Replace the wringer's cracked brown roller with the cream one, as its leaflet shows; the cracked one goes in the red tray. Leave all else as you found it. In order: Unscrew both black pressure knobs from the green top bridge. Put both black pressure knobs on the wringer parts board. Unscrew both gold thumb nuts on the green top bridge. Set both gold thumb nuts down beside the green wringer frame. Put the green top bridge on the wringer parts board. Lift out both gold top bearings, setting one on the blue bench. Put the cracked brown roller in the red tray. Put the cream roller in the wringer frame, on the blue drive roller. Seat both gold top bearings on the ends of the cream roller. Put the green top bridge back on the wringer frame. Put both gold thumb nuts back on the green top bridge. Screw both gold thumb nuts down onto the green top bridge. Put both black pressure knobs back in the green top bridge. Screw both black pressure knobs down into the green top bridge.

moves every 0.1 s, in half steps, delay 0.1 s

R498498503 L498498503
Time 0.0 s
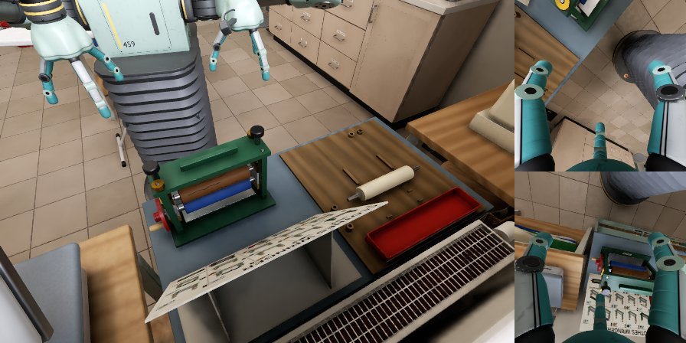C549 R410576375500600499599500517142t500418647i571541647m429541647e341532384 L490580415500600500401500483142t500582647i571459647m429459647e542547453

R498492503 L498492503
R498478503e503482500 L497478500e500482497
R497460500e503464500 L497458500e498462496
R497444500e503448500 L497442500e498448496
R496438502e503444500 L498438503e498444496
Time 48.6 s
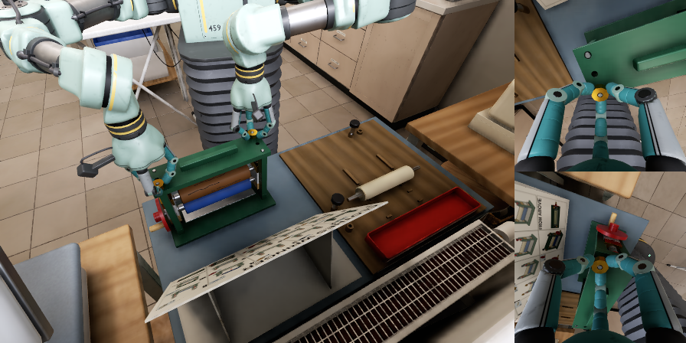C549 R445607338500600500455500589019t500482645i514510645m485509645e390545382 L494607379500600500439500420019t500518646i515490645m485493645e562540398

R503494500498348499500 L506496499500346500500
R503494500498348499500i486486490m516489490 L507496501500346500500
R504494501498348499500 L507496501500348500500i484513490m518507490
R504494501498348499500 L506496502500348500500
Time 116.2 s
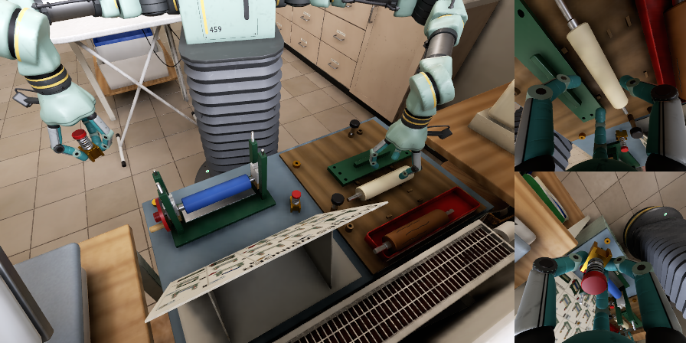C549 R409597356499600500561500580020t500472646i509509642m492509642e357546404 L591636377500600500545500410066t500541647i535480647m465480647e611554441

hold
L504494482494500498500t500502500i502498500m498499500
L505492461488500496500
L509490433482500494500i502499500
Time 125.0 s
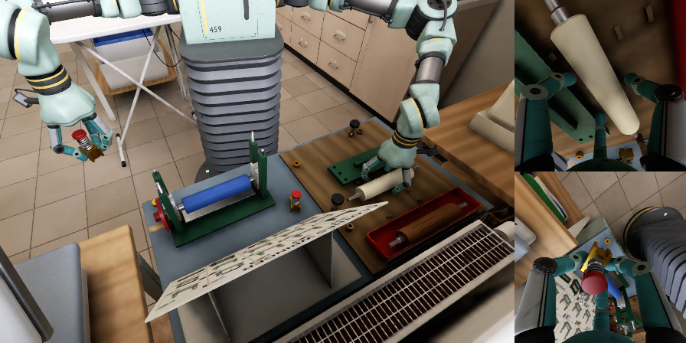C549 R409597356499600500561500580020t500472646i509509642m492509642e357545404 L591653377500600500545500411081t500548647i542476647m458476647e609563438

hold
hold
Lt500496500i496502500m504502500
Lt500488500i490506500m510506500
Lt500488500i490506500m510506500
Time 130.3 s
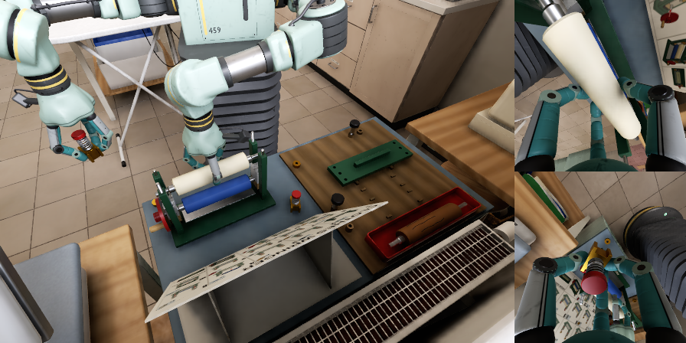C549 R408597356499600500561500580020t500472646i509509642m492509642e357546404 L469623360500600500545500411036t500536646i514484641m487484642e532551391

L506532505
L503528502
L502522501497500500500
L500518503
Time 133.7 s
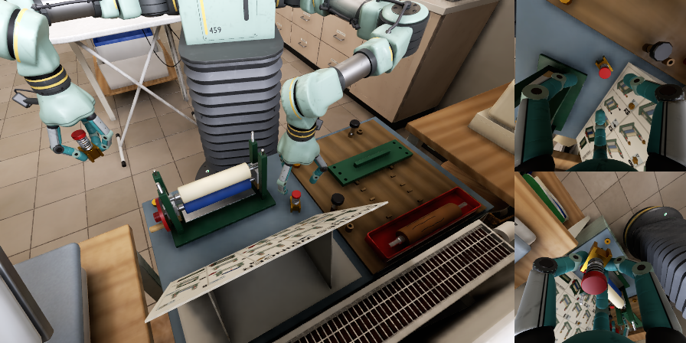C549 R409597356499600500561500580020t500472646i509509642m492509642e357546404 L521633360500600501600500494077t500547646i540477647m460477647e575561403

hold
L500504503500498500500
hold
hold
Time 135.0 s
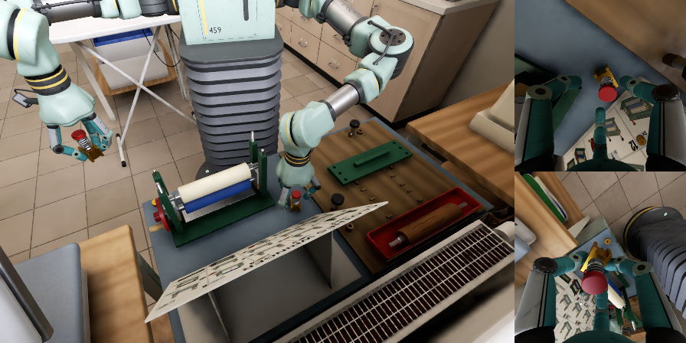C549 R409597356499600500561500580020t500472646i509509642m492509642e357546404 L521651359500600500600500498062t500540646i534481646m466481646e572572404

L502534504
L503518502i505497501
hold
hold
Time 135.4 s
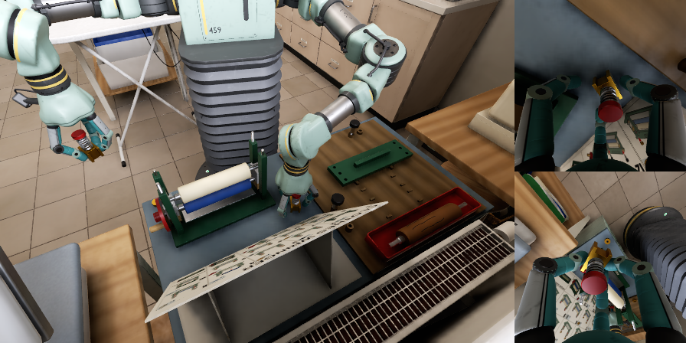C549 R409597356499600500561500580020t500472646i509509642m492509642e357546404 L521657359500600500600500498066t500541647i535480647m464480647e571575404

hold
Li491505500m510505500
Li494503503m506503503
Li494503502m506503502
Li493504501m507504501
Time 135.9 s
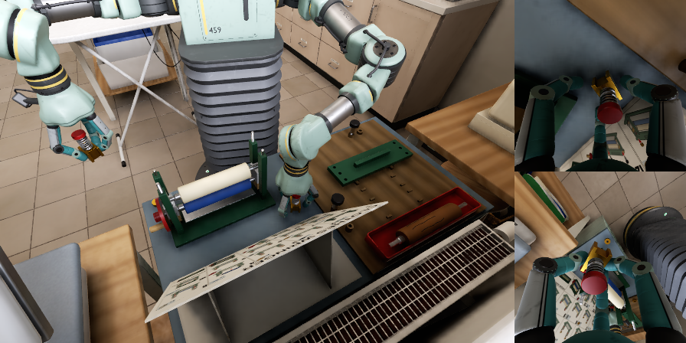C549 R408597356499600500561500580020t500472646i509509642m492509642e357546404 L521657359500600500600500498059t500541647i530482648m470482648e571575404

Li491506500m509506500
Li491506499m510506499
Li490506498m510506498
Li491505498m509505498
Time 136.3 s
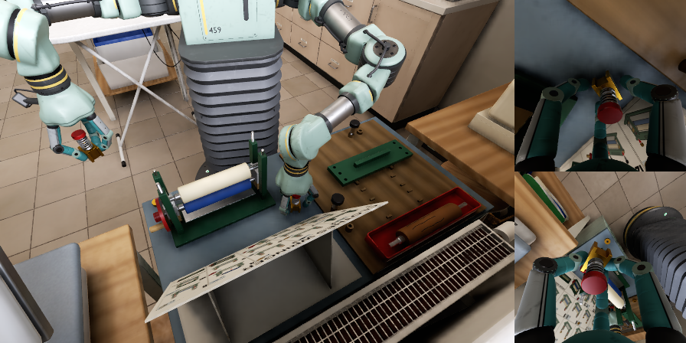C549 R408597356499600500561500580020t500472646i509509642m492509642e357546404 L521657359500600500600500498044t500541647i521488648m479488648e571575404

hold
hold
hold
Lt500495500i503498500m497498500
Lt500488500
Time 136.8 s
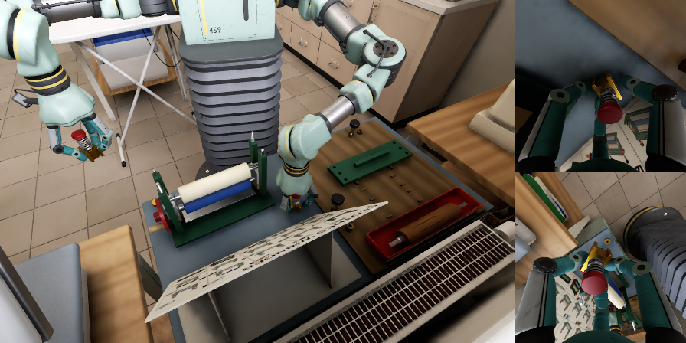C549 R408597356499600500561500580020t500472646i509509642m492509642e357546404 L521657359500600500600500498033t500541647i514492647m486492647e571575404

Lt500488500
Lt500487500
L500498503t500498499i495503498m505503498
Lt500489495i483511490m517511490
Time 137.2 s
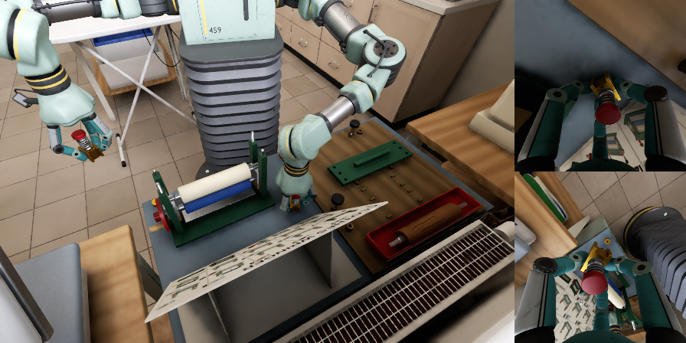C549 R409597356499600500561500580020t500472646i509509642m492509642e357546404 L521657359500600500600500498031t500530648i517489647m483489647e571575404

Lt500480490i472518481m528518481
Lt500473487i473518479m527518479
Lt500474488
Lt500473488i479517482m521517482
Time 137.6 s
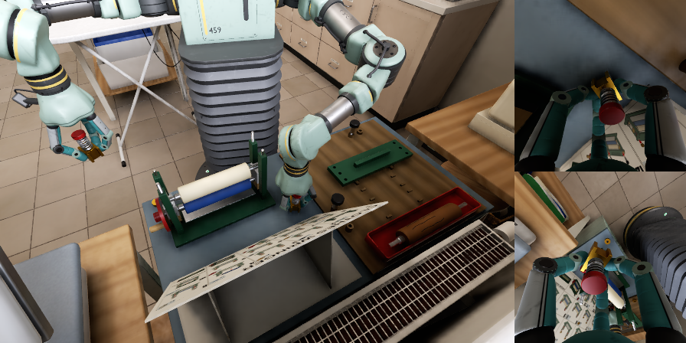C549 R408597356499600500561500580020t500472646i509509642m492509642e357546404 L521657359500600500600500498017t500531646i506492642m495492642e571575404

hold
Lt500473488
hold
hold
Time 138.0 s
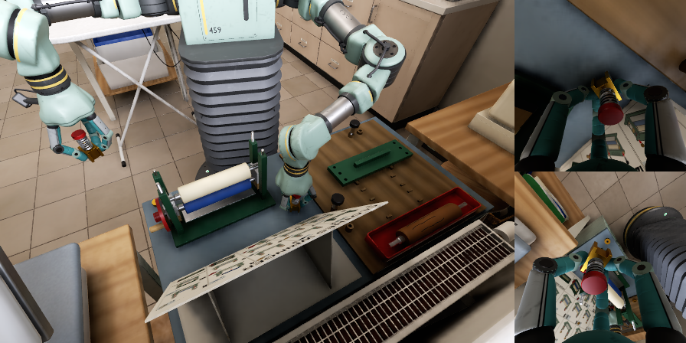C549 R408597356499600500561500580020t500472646i509509642m492509642e357546404 L521657359500600500600500498017t500530646i506492643m495492643e571575404

R513496500500504500500 L500476503
R524496496500508500500 L500454503500498500500
R537498491500512500500 L502424501500492500500
R544498489502514501500 L502400501500486500500
R554498486502516501500 L502376504500480500500
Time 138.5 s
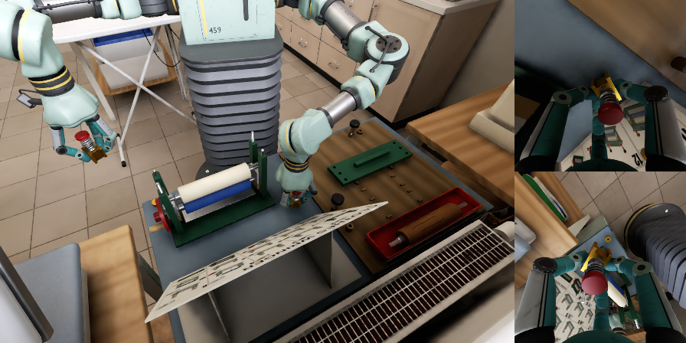C549 R412597355500600500564500577020t500472646i509509642m492509642e360546400 L521649359500600500600500501017t500530646i506492643m495492643e573569404

R561498484500520503500 L500358503500476500500
R568498482499524502500 L502346504500474500500
R574500479499526502500 L495344506500474500500
R578500477502526501500 L479348514500472500500
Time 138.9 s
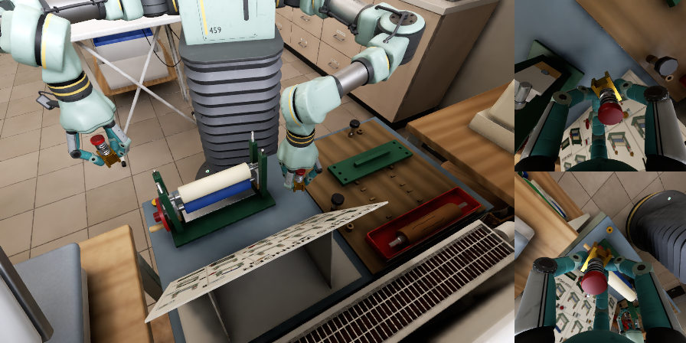C549 R422598351499600501573500568020t500472646i509509642m492509642e369547393 L521626359500600500599500515017t500530646i506492643m495492643e576555404

R580500479502526501500 L453358524500472500500
R573498481502524501500 L423382537500472500500
R564498484499522502500 L402406548500472500500
R554498486499520502500 L398434550500476500500
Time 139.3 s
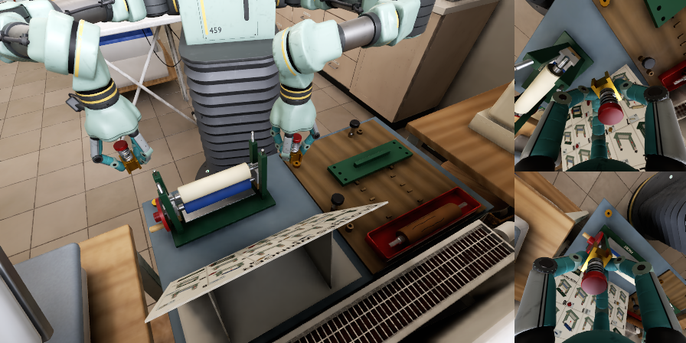C549 R435599347498600502583500556020t500472646i509509642m492509642e380547387 L512604363500600499595501531017t500530646i506492643m495492643e570543401

R545498487500516500500 L406454546500478500500
R539498489500514500500 L430482534502482501500
R532498492500510500500 L456504524502486501500
R522498497 L480512512
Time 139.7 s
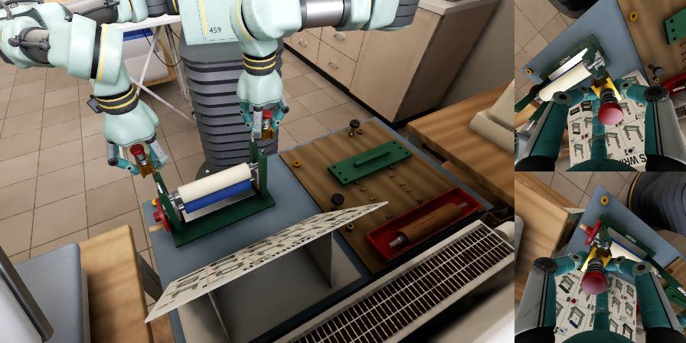C549 R443599345498600503588500548020t500472646i509509642m492509642e387548383 L497597370500600499591500542017t500530646i506492643m495492643e562542398

R512496501500504500500
hold
hold
hold
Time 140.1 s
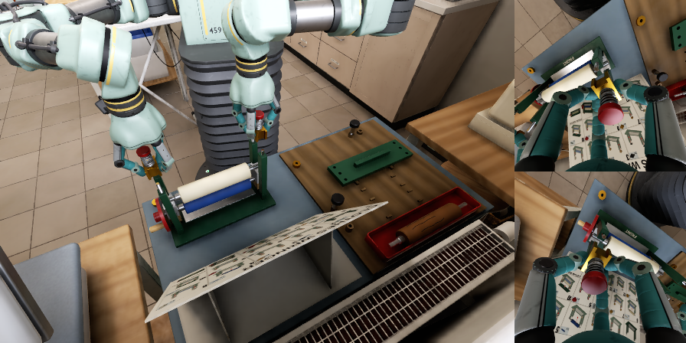C549 R445599344498600503589500546020t500472646i509509642m492509642e388548383 L496599371500600500590501545017t500530646i506492643m495492643e561543397

L500496503
hold
hold
L500496503
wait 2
R502512501500500503500 L499514502501498496500
R500530500499502504500 L499530502502498494500
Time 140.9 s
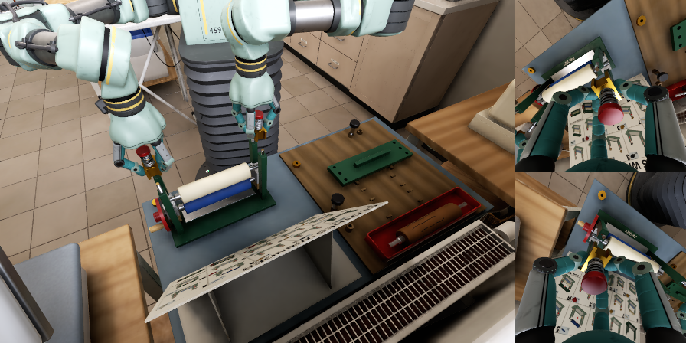C549 R445599344498600503589500546020t500472646i509509642m492509642e388548383 L495599371499600500590501544017t500530646i506492643m495492643e561543397

R500544500 L499544502502498494500
R499544502 L499546502
R500536503 L500538503
R500524503500500500500 L500528503
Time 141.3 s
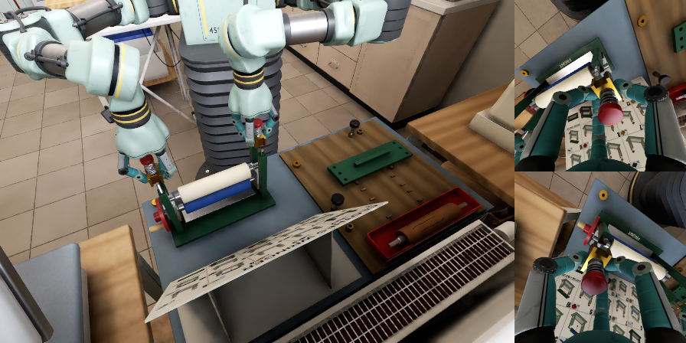C549 R445607344497600503589502545020t500472646i509509642m492509642e388553383 L495607370503600501589497545017t500530646i506492643m495492643e559547396

R502518504 L500520503500500500500
R502514504 L500516503
R502510504
Li479517481
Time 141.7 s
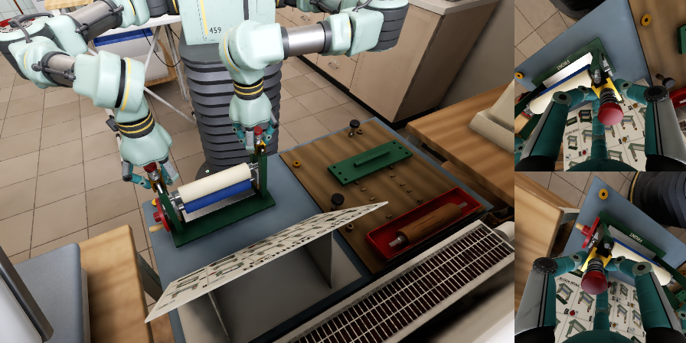C549 R445611344497600503589502545020t500472646i509509642m492509642e388555383 L495611370503600501589497545017t500530646i506492643m495492643e559550396

R500498503 L502498504
hold
hold
hold
R500518503 L500518503
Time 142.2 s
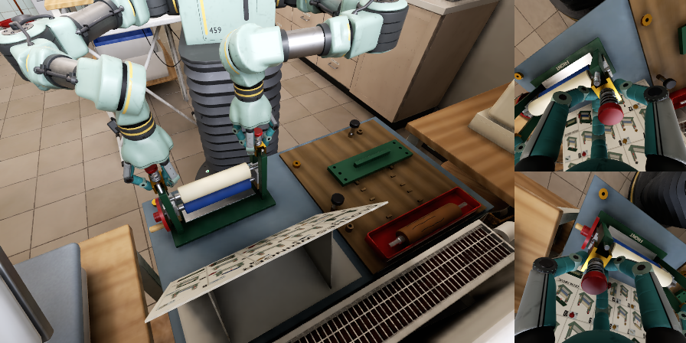C549 R445611344497600503589502545020t500472646i509509642m492509642e388555383 L495611371503600501589497545017t500530646i506492643m495492643e559550396

R500542503 L500542503
R500564503 L500564503
R500570503 L502570501
R500558503 L502560501
